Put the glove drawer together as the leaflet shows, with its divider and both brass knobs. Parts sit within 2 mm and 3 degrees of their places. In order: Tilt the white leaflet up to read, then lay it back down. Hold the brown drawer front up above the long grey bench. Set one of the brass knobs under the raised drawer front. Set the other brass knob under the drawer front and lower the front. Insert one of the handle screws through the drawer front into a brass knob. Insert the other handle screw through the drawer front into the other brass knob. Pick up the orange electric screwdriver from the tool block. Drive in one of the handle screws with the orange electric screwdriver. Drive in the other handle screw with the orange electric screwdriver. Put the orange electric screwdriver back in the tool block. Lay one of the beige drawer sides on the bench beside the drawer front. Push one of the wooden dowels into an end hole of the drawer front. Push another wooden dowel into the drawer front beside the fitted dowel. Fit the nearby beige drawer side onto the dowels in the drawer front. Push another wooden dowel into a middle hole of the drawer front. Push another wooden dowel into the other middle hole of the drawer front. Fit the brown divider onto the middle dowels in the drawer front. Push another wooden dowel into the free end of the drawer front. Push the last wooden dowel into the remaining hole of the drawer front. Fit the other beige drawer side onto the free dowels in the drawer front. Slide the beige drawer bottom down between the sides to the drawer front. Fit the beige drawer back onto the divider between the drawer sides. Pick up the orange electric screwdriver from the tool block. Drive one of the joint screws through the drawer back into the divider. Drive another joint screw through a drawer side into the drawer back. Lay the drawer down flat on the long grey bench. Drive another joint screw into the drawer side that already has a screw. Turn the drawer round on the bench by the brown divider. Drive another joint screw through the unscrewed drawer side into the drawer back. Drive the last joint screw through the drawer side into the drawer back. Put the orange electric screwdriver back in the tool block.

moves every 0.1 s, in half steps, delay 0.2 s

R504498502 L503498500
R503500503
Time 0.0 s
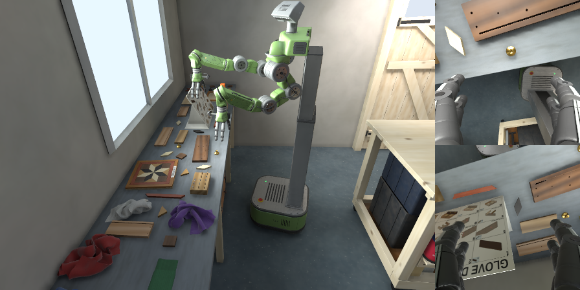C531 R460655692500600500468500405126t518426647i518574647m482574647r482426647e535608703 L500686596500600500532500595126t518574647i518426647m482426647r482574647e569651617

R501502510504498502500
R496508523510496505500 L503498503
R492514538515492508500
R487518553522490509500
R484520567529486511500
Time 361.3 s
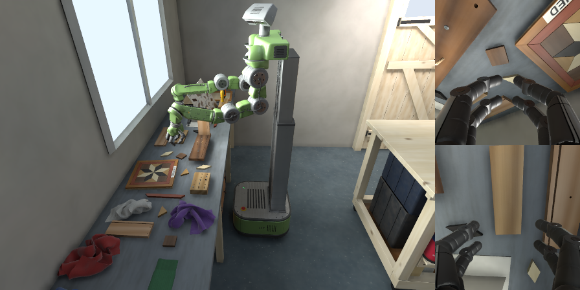C531 R425705676500600500400500510085t519449647i518551647m482551647r482449647e501635689 L426695591480593531422504437016t518516646i518484646m482484647r482516646e512651590

hold
R503504500
R501528499
R500556497501500499500
R501568499
R500564500
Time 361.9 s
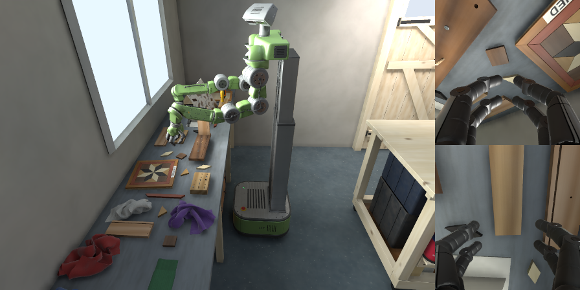C531 R425707676500600500400500510085t519449647i518551647m482551647r482449647e501636689 L426695591480593531422504437016t518516646i518484646m482484647r482516646e512651590

R503556503
R504542502
R504524502
hold
hold
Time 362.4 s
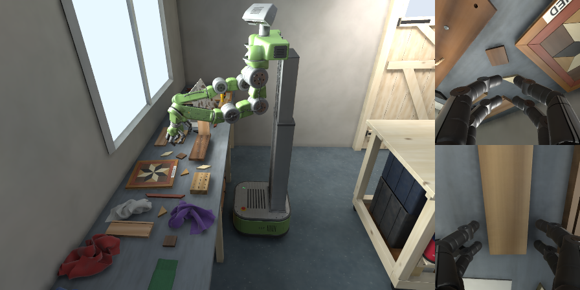C531 R425723676501600501400501510085t519449647i518551647m482551647r482449647e499641688 L426695591480593531422504437016t518516646i518484646m482484647r482516646e512651590

Ri500501500
Rt500505500i500497500m500497500r500502500 Lt500503500i500496500m500496500r500504500
Rt500510500i500492500m500492500r500507500 Lt500509500i500491500m500491500r500509500
Rt500511500i500488500m500488500r500511500
Ri500488500m500488500r500511500 Lm500494500
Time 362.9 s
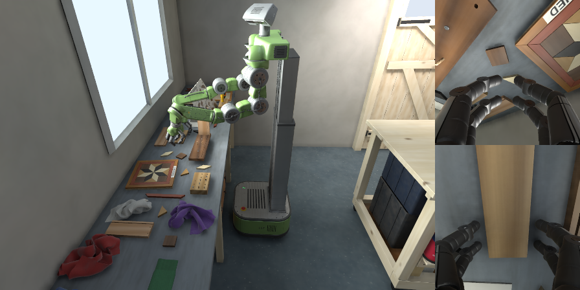C531 R425724676500600501400500510082t519452647i518550646m482550647r482449647e499642688 L426695591480593531422504437019t518518646i518482646m482483647r482518646e512651590

Rt500504500i500488500m500488500r500512500
Rt500504500i500495500m500495500r500512500
Rt500507499i500490499m500490499r500509499
Rt500524494i500467491m500467491r500531492
Rt500538486i500448477m500448477r500551479
Rt500542483i500443471m500443471r500556473
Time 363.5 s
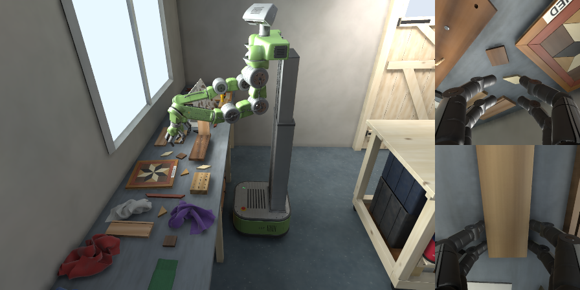C531 R425724676500600501400500510061t519461647i518539647m482538647r482461647e499642688 L426695591480593531422504437034t518525646i518475646m482475647r482525646e512651590

R504498502 L503496503501500499500
R504480502r500554474e501504501 L500486514510494493500
R503460500e506502503 L495472527519490485500e486484497
R500436500e507500502 L489460541530484477500
R501420499496500501500e507492504 L486452549538482470500e466470490
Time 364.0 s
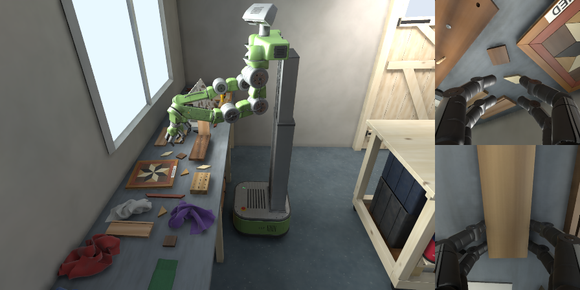C531 R425723676500600501400500510058t519464646i518537646m482537646r482463646e499642688 L426694592482592533423508436034t518525646i518475646m482475647r482525646e511650590

R498406486484500507500 L486446552541480467500
R495404474473502512500 L488446555542480466500
R493410463461502520500 L487442556544478465500
R493426457453500525500 L488446558542478466500e461468490
R494448459451500527500 L490450553539480469500e468488492
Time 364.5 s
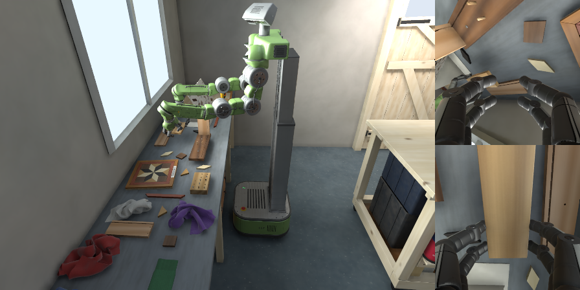C531 R424703672495600491401496510058t519464646i518537646m482537646r482463646e504640690 L422682605496580559441546434034t518525646i518475646m482475647r482525646e499640587

R495466466455500523500e519518515 L491458549536482471500e475504496
R497478473465500519500e511502512 L492468541529486478500e482510498
R498482480474502513500e510494507 L493478531520490484500e487512501
R503492489486502508500 L499488517512494492500e493510501
L504494507
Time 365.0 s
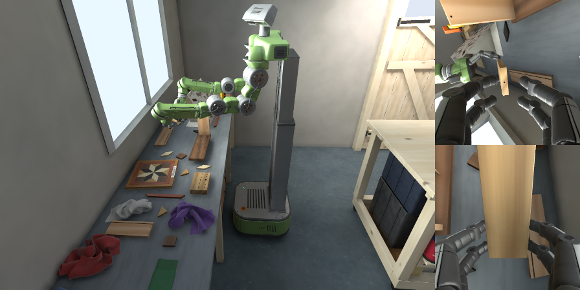C531 R421690662476587456403481515058t519464646i518537646m482537646r482463646e513643695 L419670618503557582469579447034t518525646i518475646m482475647r482525646e492636586

R504498502499500501500
L503498500500500500500
hold
hold
hold
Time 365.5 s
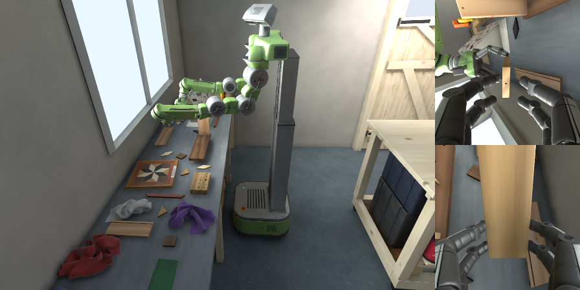C531 R421689660473583451404478517058t519464646i518537646m482537646r482463646e515644695 L419668621503552585473583450034t518525646i518475646m482475647r482525646e492637586

hold
L506498503
hold
L506498503
hold
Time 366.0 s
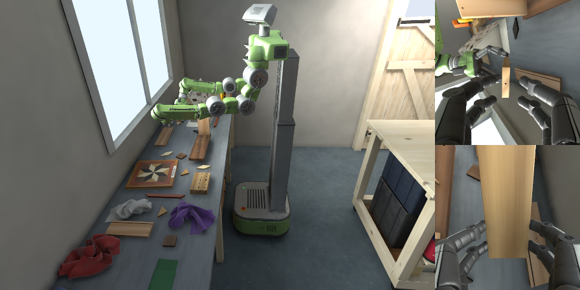C531 R421689660473583451404478517058t519464646i518537646m482537646r482463646e515644695 L419668621503552585473583450034t518525646i518475646m482475647r482525646e492637586

hold
hold
Re497488500 L502508523e497498508
Re497486500 L503520547500502500500e499508520
L506532565
L509542574
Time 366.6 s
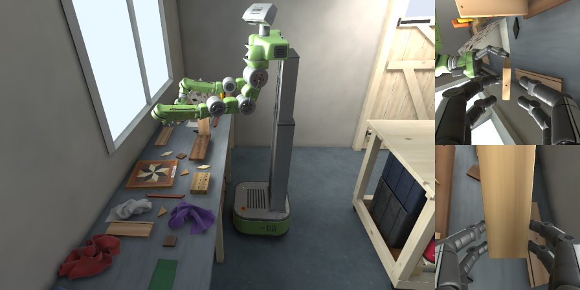C531 R421689660473583451404478517058t519464646i518537646m482537646r482463646e515643695 L419669624503552585473583451034t518525646i518475646m482475647r482525646e492637586

L506540574
L506540568
L505532555
L506524544
L505516531
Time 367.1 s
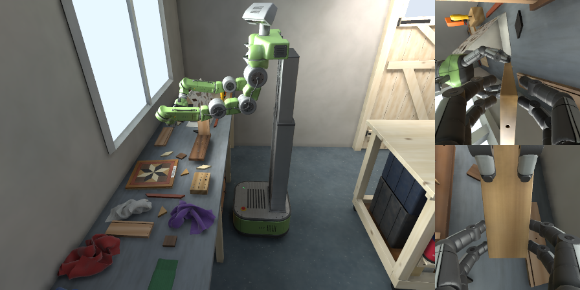C531 R421689660473583451404478517058t519464646i518537646m482537646r482463646e516642695 L420680641504552585473583451034t518525646i518475646m482475647r482525646e494644594

L504512521
L504506513
hold
hold
hold
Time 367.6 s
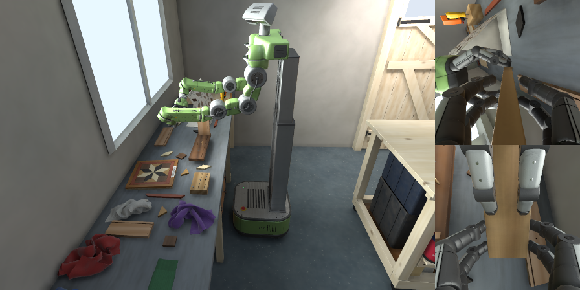C531 R421689660473583451404478517058t519464646i518537646m482537646r482463646e516642695 L420683647504552585473583451034t518525646i518475646m482475647r482525646e495647597

Lt500496500i500504500m500505500r500495500
hold
Lt500496500m500505500
Lt500496500i500504500m500505500r500495500
Lt500496500m500505500r500495500
Lt500496500i500504500m500505500r500495500
Lt500496500i500504500m500505500r500495500
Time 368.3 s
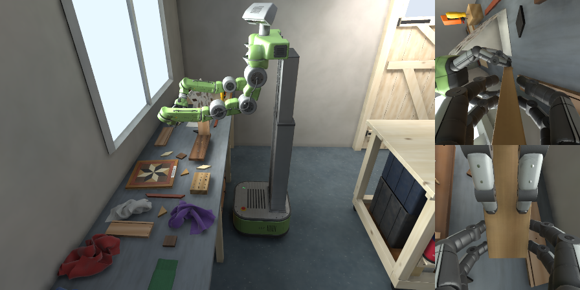C531 R421689660473583451404478517058t519464646i518537646m482537646r482463646e516642696 L420683647504552585473583451025t518520646i518479646m482481647r482519646e495647597

Lt500496500m500505500r500495500
Lt500496500i500504500m500505500r500495500
Lt500496501i500504501m500501500r500500499
Lt500501500m500500499r500500499
Lt500499499i500501499m500504498r500497499
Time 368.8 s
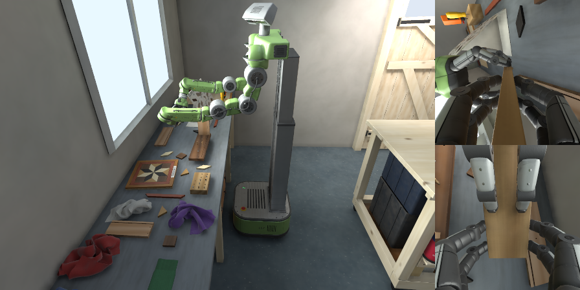C531 R421689660473583451404478517058t519464646i518537646m482537646r482463646e516642696 L420683647504552585473583451013t518514646i518485646m482486647r482514647e495647597

Lt501484492i500521489m500525488r500476489
Lt501470483i500539474m500542473r500458474
Lt500463474i500548460m500550458r500450458
Li500547461r500451459
Lt500465475
Lr500452460
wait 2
Rt500522495i500467491m500468491r500530492
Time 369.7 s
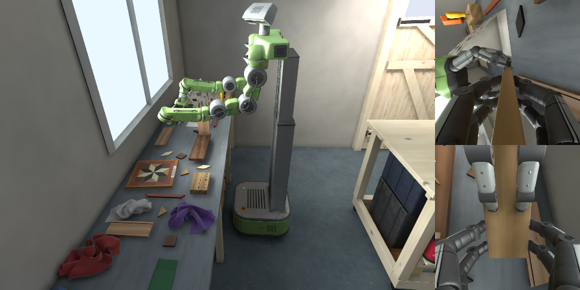C531 R421689660473583451404479517059t519463646i518538646m482538646r482462646e516642695 L420684647504552585473583451007t518511645i518488645m482488646r482511646e495647597

Rt500501500i500499500m500499500r500501500
Rt500499500i500501500m500501500r500499500
Rt500499500i500501500m500501500r500499500
Rt500499500i500501500m500501500r500499500
R503500500t500498500i500502500m500502500r500499500
Rt500492500i500508500m500508500r500492500
Rt500486500i500513500m500513500r500486500
Rt499489500r500488500
Rr500494500
Ri500502500
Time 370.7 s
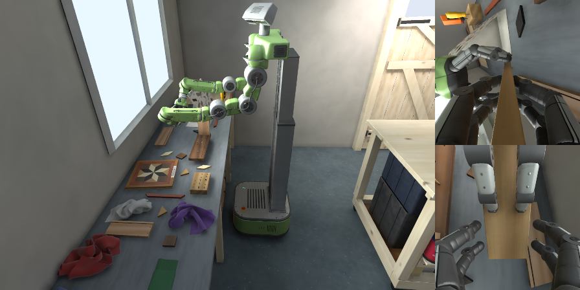C531 R421689660473583451404478517083t519450647i518549647m482549647r482450647e516642695 L420684648504552585473583451007t518511645i518488645m482488646r482511646e495647597

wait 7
R504492504
R508480512
R514466520
R518456527
R519452529
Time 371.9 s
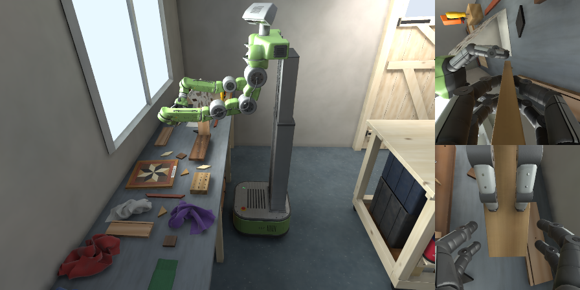C531 R422688661473583451404478517090t518447646i518553646m482553646r482447647e516642696 L420684647504552585473583451007t518511645i518488645m482488646r482511646e495647597

R516456526
R512470519
R507486507
hold
hold
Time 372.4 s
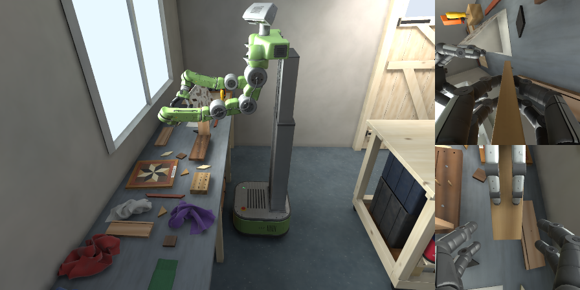C531 R425677667472583451404478517090t518447646i518553646m482553646r482447647e519638698 L420684648504552585473583451007t518511645i518488645m482488646r482511646e495647597

hold
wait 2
L501496499
Li501547460m501549460r501452460
hold
hold
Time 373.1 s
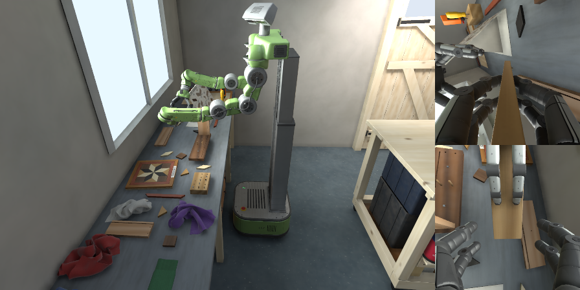C531 R425677667473583451404478517090t518447646i518553646m482553646r482447647e519638698 L420683647504552585473583451007t518511645i518488645m482488646r482511646e495647597

R500488500504486507500t500507500i500494500m500494500r500506500 L509504475494496500500
R497478500509472513500t500513500i500488500m500488500r500511500 L516508447487494501500
R494470497514458517500t500512500i500488500m500488500r500512500 L518506417477492502500
R493466493516450520500i500488500m500488500r500512500 L512496398469490502500
R495464491516446523500t500503500i500488500m500488500r500512500 L498478392459490497500
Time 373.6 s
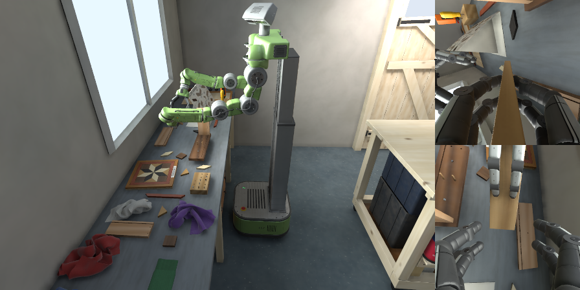C531 R424674667474583451404472503073t518456646i518545646m482545646r482454647e517637698 L422685640501557582474579445007t518511645i518488645m482488646r482511646e497648596

R496464493516446523500t500503500i500488500m500488500r500512500 L483462398449490496500
R500466494515444525500t500508500i500488500m500488500r500512500 L475456409444492495500
R502468493512442524500t500512500i500488500m500488500r500512500 L473460418442494494500
R506470492509442524500t500512500i500495500m500495500r500505500 L474466426442494494500
R509472492508442523500t500511500i500495500m500495500r500505500 L477470426442494497500
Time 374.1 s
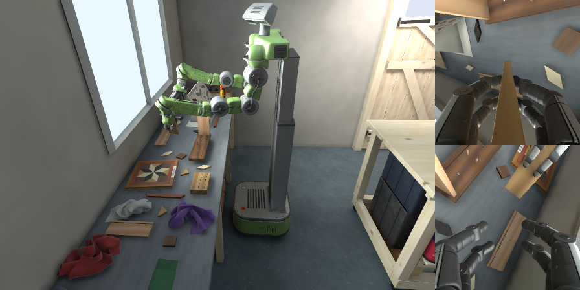C531 R423666665481586452423457454046t518466647i518528647m482528647r482472647e511632697 L418679613497585553482551416007t518511645i518488645m482488646r482511646e497640592

R510474488509442522500t500509498i500485496m500485496r500515496 L478470427445494497500
R510476485511442520500t500501500i500498500m500498500r500502500 L480470431452494496500
R509476480511444520500t500505499i500494498m500494498r500507498 L483474444462496497500
R509478478512444522500t500500501i500505502m500506502r500495502 L489480459473496498500
R509480475514442520500r500496501 L496486479484498498500
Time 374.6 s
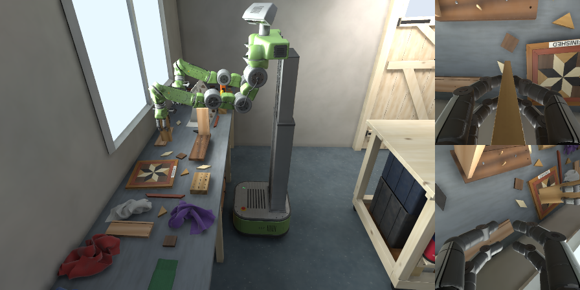C531 R425659662489587452466451420022t518478646i518517645m482517645r482483645e506629696 L412673593500600510488510401007t518511645i518488645m482488646r482511646e488630594

R509480475516442520500 L502492493
R507482472516444520500
R505482470518444519500i500501500 L503498503499500501500
R504484469519444518500
R503486465522444518500
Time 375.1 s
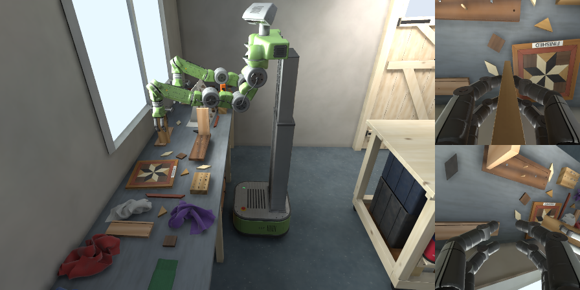C531 R426655655496591460520461410025t518479646i518520647m482521647r482479646e501625691 L411671589500600500489500401007t518511645i518488645m482488646r482511646e486627595

R503488465524446516500
R501488466524444516500 L503496500
R504492466522444515500e486480459
R505498468519442512500e488482461
R508506471520442509500e491486464
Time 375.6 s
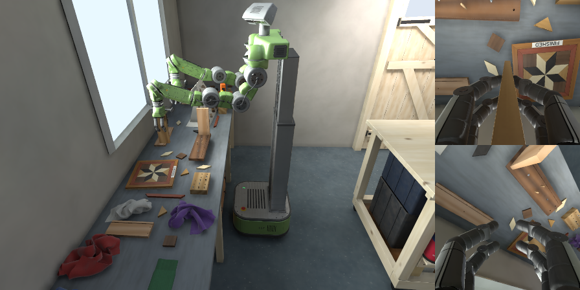C531 R426652646498598478567485427025t518479646i518521647m482521647r482479646e497620681 L411671588500600500489500401007t518511645i518488645m482488646r482511646e486628595

R509512472518442505500e491492464 Lt499465476i501547459m501549460r501452460
R511512473517444503500e493496466
R512514475516446502500e495498469
R512512481513456502500e498498474
R510508488508468500500e498500483
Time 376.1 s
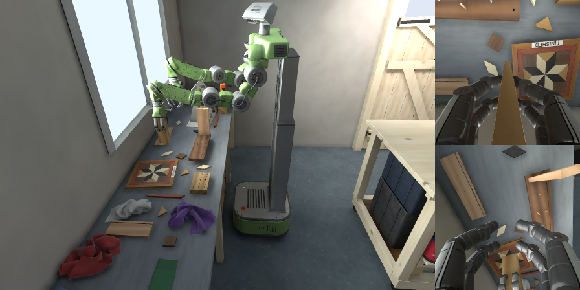C531 R427655639500600494595498469025t518479646i518521647m482521647r482479646e495616672 L411671588500600500489500401007t518511645i518488645m482488646r482511646e486627595

R507504493504482502500e496500490
Re496500496
hold
R504498504
hold
